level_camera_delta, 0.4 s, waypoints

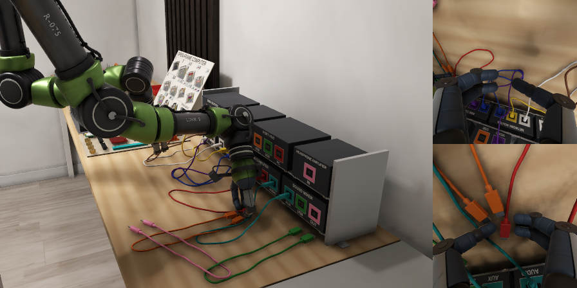R 72 525 877, 5 100 1, -20 0 98, 25, tips 0 -21 128, 12 21 130, -12 21 131. L -163 426 1046, 29 95 -14, -36 24 90, 20, tips 0 19 129, 12 -18 131, -12 -18 131. Base. Camera 1305, 0 36 93, 100 0 0

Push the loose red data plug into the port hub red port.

R501499500500500500502t500498502i500500500m500500500 L501500500500500500501t500500500i500500500m500500500 B500500500
